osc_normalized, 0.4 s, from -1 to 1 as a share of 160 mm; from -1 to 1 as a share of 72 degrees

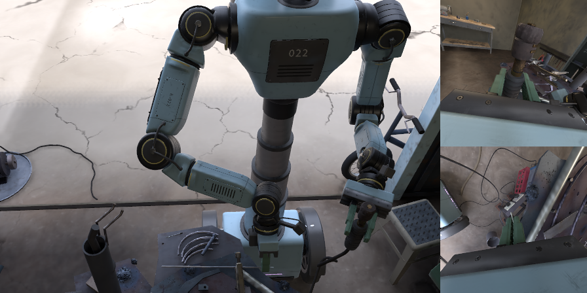R 434 -82 6, 39 1 -92, 92 -2 39, 3. L 456 112 200, 89 -45 -11, -45 -89 1, 33. Camera 909 -221 989, -68 3 -73, 4 100 0

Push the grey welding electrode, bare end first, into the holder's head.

[-0.010, 0.003, 0.143, -0.002, 0.002, -0.005, 0.99, 0.000, 0.000, 0.000, 0.000, 0.000, 0.000, 1.00]
